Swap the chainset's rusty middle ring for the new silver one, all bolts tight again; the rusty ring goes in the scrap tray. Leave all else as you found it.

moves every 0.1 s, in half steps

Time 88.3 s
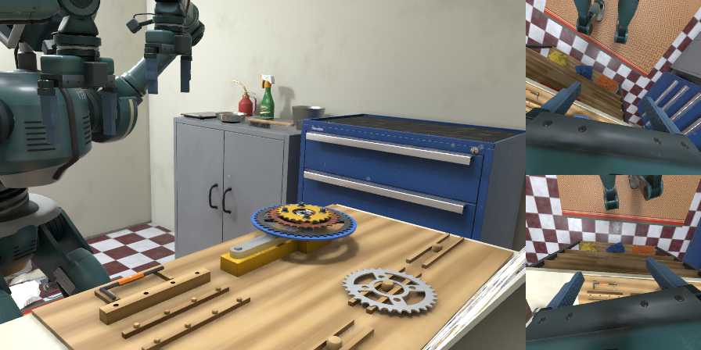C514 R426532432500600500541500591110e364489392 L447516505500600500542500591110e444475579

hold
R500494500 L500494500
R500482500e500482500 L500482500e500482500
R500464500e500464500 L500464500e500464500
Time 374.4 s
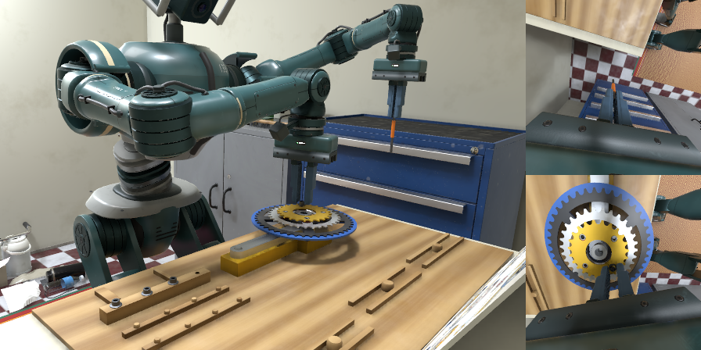C514 R521563455500600500407500537014e466520405 L578525512500600500424500565004e555483583

R500500498500382500500
R498500500500378500500
R500500500500376500500
R500500500500376500500
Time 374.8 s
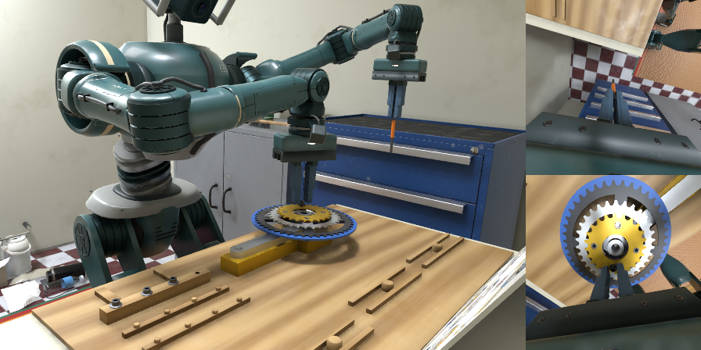C514 R520563454500600500412500453014e465519405 L578525512500600500424500565004e555483583

R500500498500378500500
R500500500500378500500
R500500500500378500500
R500500500500376500500
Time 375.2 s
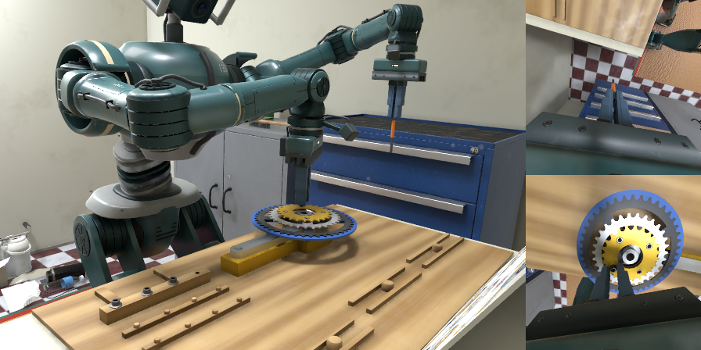C514 R520563454500600500481500402014e465518405 L578525512500600500424500565004e555483583

R500500500500376500500
R500500500500378500500
R500500500500378500500
R500500500500378500500
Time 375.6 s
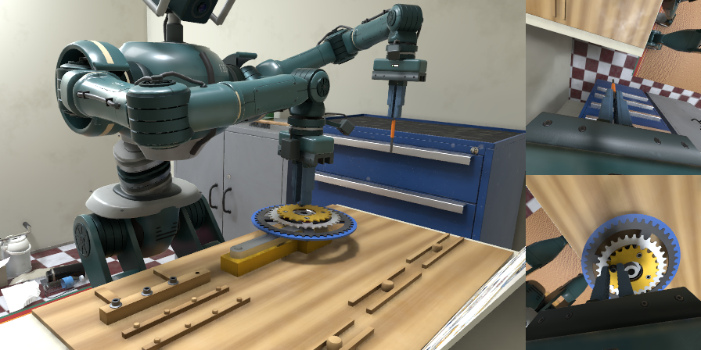C514 R520563454500600500564500423014e465517405 L578525512500600500424500565004e555483583

R500500500500378500500
R500500500500376500500
R500500500500376500500
R500500500500378500500
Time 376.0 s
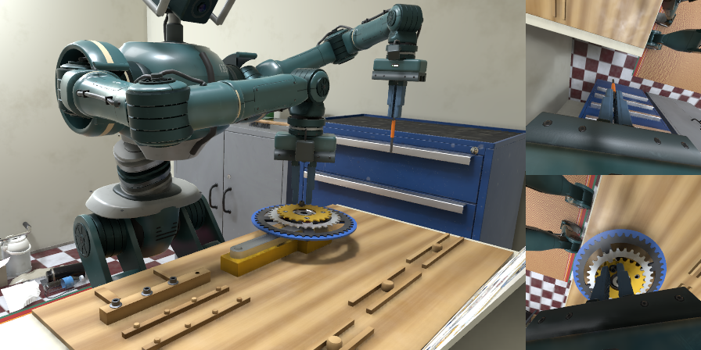C514 R520563454500600500600500501014e465517404 L578525512500600500424500565004e555483583

R500500500500378500500
R500500500500376500500
R500500500500378500500
R500500500500378500500
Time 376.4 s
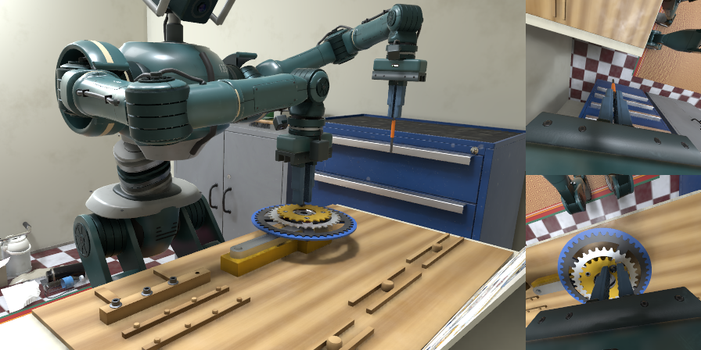C514 R520563454500600500563500578014e465516404 L578525512500600500424500565004e555483583

R500500500498378500500
R500500500498378500500
R500500500500376500500
R500500500500384500500
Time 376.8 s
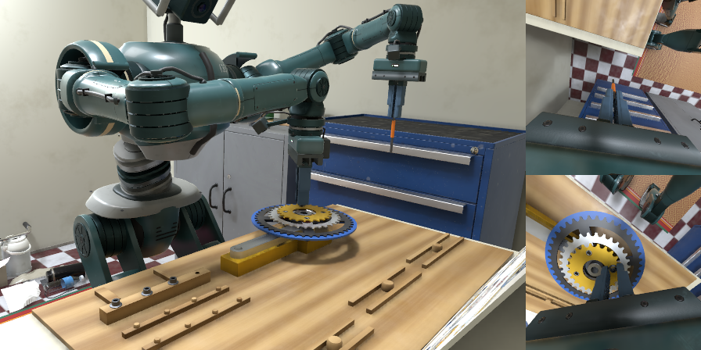C514 R520563454500600500479500598014e465516404 L578525512500600500424500565004e555483583

R500500500500426500500
hold
R500500500500496500500
hold
hold
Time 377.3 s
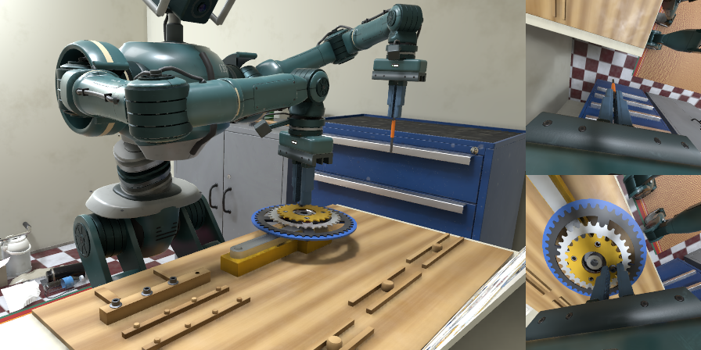C514 R520563454500600500449500586014e465515404 L578525512500600500424500565004e555483583

R500500500500550500493
R500500500500600500500
R500500500500622500500
R500500500500624500500
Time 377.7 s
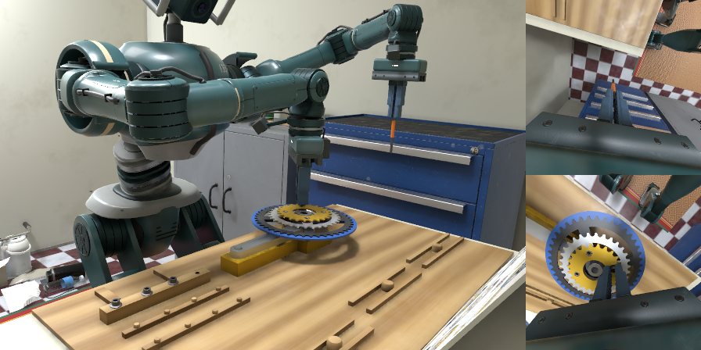C514 R520563454500600500503500600008e465516404 L578525512500600500424500565004e555483583

R500500500500624500500
R500500500500624500500
R500500500502622500500
R500500500502622500500
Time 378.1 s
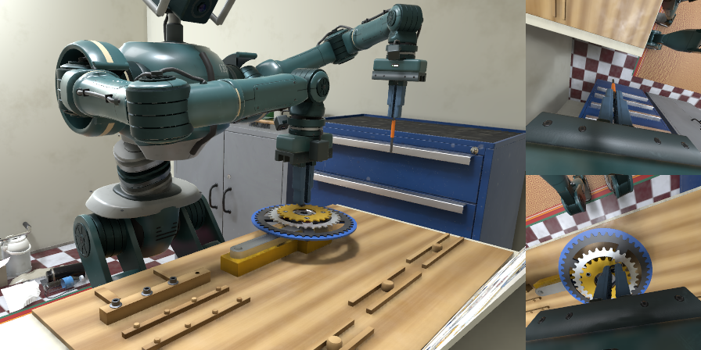C514 R520563454500600500579500561008e465516404 L578525512500600500424500565004e555483583

R500500500500624500500
R500500500500624500500
R500500500500624500500
R500500500500624500500
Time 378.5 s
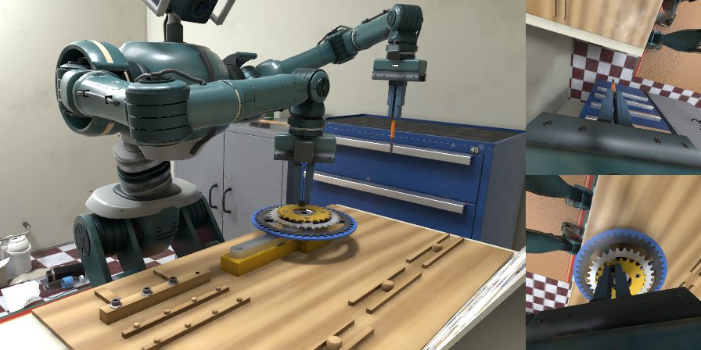C514 R520563454500600500597500476008e465516404 L578525512500600500424500565004e555483583

R500500500500624500500
R500500500500624500500
R500500500500624500500
R500500500500624500500
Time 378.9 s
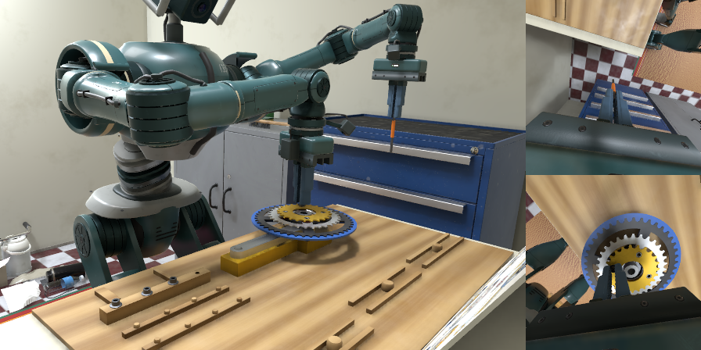C514 R520563454500600500542500409008e465517404 L578525512500600500424500565004e555483583

R500500500500624500500
R500500500500624500500
R500500500500624500500
R500500500500624500500e502510502
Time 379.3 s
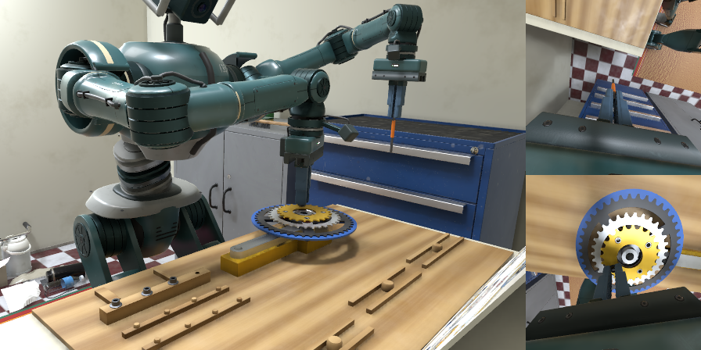C514 R520563454500600500455500411008e465517404 L578525512500600500424500565004e555483583

R500500500500624500500
R500500500500624500500
R500500500500624500500
R500500500500622500500
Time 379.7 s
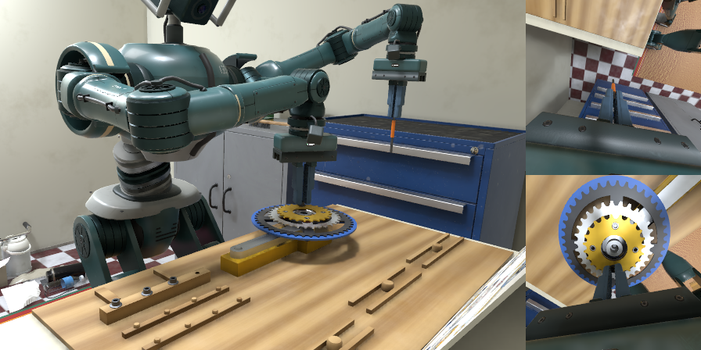C514 R520563454500600500402500479008e465519405 L578525512500600500424500565004e555484583

R500500500500622500500
R500500500500616500500
R500500500500574500500
R500500500500530500500
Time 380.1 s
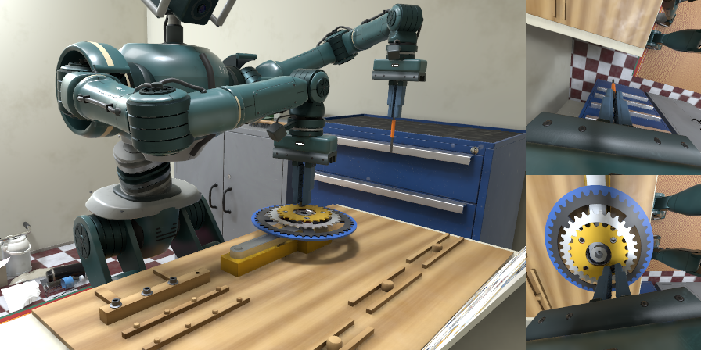C514 R520563454500600500414500552008e465520405 L578525512500600500424500565004e555484583

hold
hold
R500500500500494500507
R500500500500480500500
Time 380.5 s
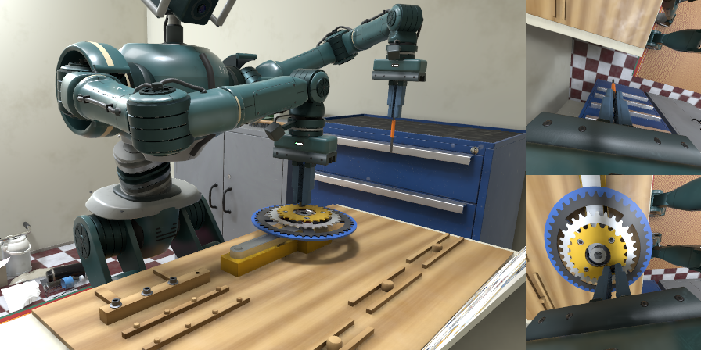C514 R520563454500600500415500553012e465520405 L578525512500600500424500565004e555484583

R500500500500442500500
R500500500500402500500
R500500500500382500500
R500500500500378500500
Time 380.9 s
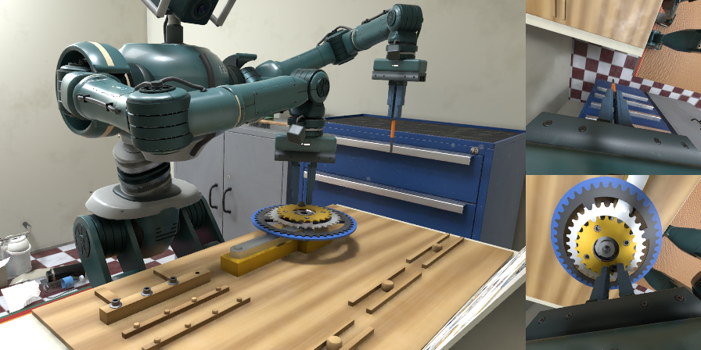C514 R520563454500600500400500506015e465519405 L578525512500600500424500565004e555484583

R500500500500378500500
R500500500500378500500
R500500500500378500500
R500500500500376500500
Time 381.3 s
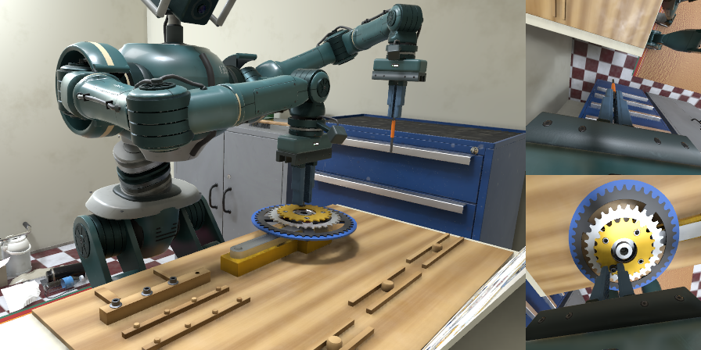C514 R520563454500600500440500420015e465518405 L578525512500600500424500565004e555484583

R500500500500376500500
R500500500500378500500
R500500500500378500500
R500500500500376500500
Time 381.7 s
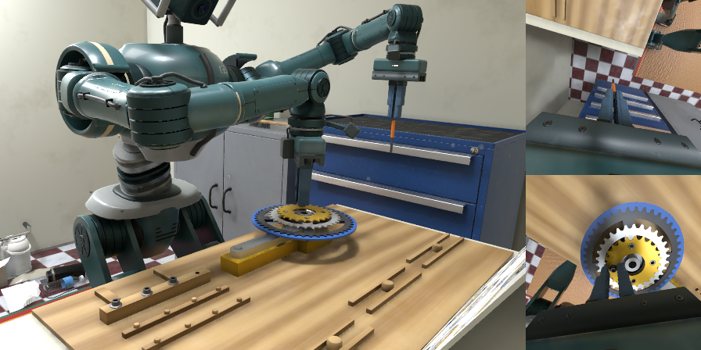C514 R520563454500600500525500403015e465517405 L578525512500600500424500565004e555484583

R500500500500378500500
R500500500500378500500
R500500500500378500500
R500500500500378500500
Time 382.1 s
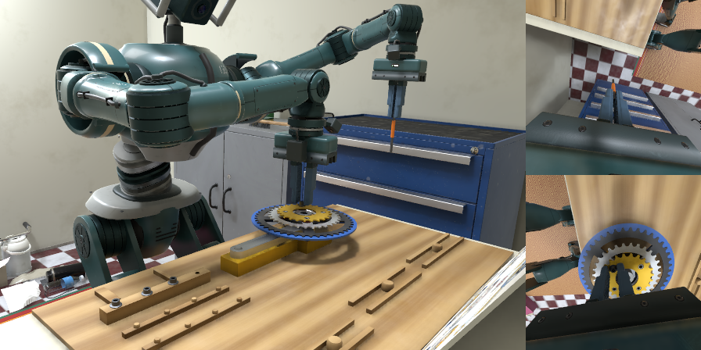C514 R520563454500600500590500457015e465517404 L578525512500600500424500565004e555484583

R500500500500376500500
R500500500500378500500
R500500500500378500500
R500500500500378500500
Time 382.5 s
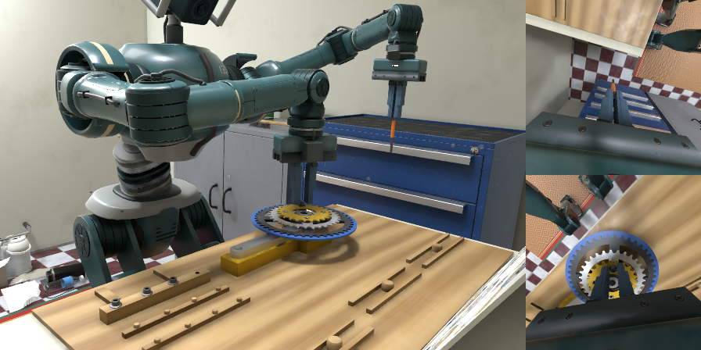C514 R520563454500600500590500544015e465516404 L578525512500600500424500565004e555484583

R500500500500378500500
R500500500500378500500
R500500500498378500500
R500500500498378500500
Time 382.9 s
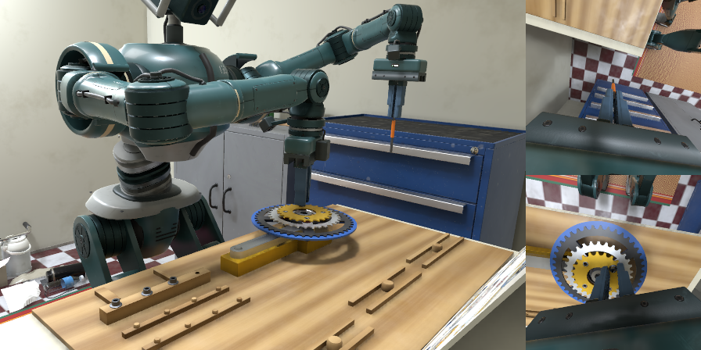C514 R520563454500600500523500597015e465516404 L578525512500600500424500565004e555484583

R500500500500378500500
R500500500500384502500
R500500500500426500500
R500500500500472500500
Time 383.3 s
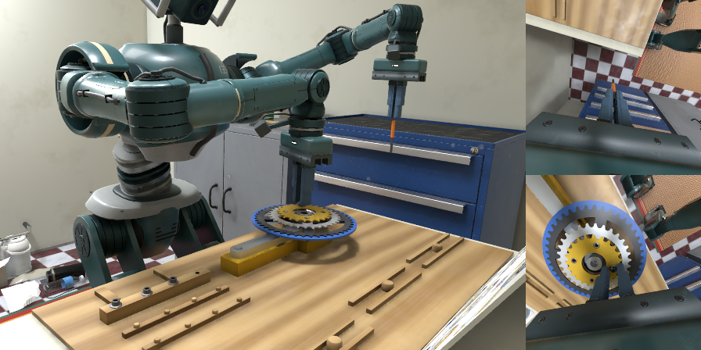C514 R520563454500600500451500587015e465516404 L578525512500600500424500565004e555484583

hold
R500500500500500500500
R500500500500508500492
R500500500500550500500
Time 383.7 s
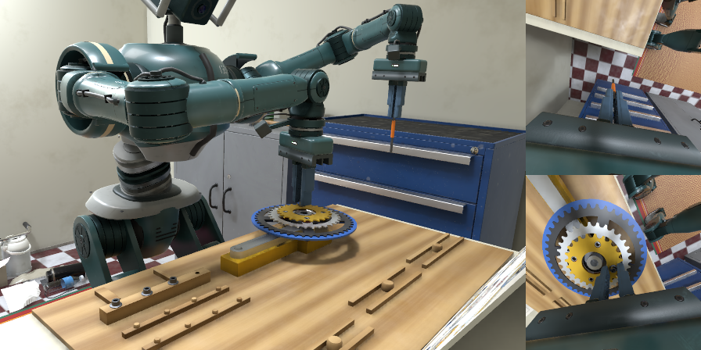C514 R520563454500600500451500587011e465516404 L578525512500600500424500565004e555484583

R500500500500596500500
R500500500500618500500
R500500500500622500500
R500500500500624500500
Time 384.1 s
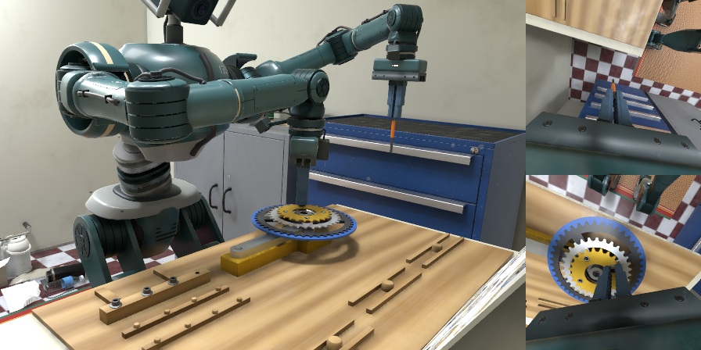C514 R520563454500600500524500597009e465516404 L578525512500600500424500565004e555484583

R500500500500624500500
R500500500500624500500
R500500500500626500500
R500500500500624500500
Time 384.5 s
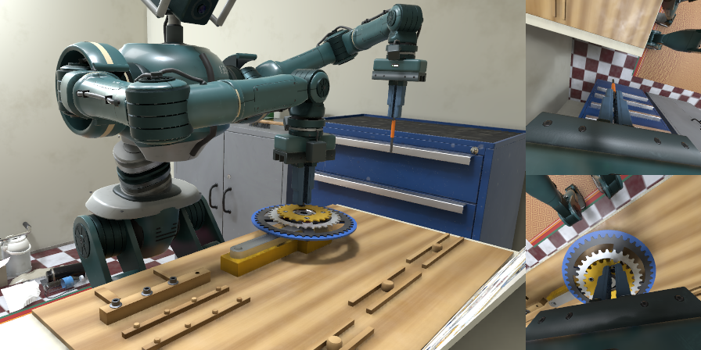C514 R520563454500600500591500541009e465516404 L578525512500600500424500565004e555484583

R500500500500622500500
R500500500500624500500
R500500500500624500500
R500500500500624500500
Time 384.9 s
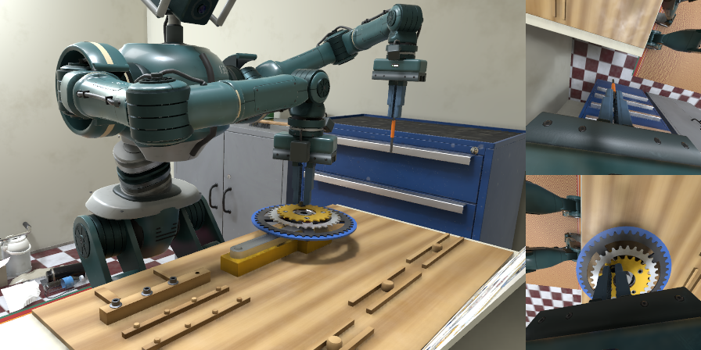C514 R520563454500600500589500455009e465516404 L578525512500600500424500565004e555484583

R500500500500624500500
R500500500500624500500
R500500500500624498500e502510502
R500500500500624500500
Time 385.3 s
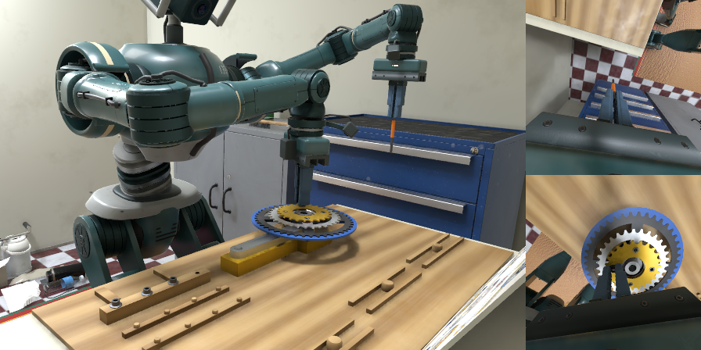C514 R520563454500600500521500402009e465517404 L578525512500600500424500565004e555484583

R500500500500624500500
R500500500500624500500
R500500500500624500500
R500500500500624500500
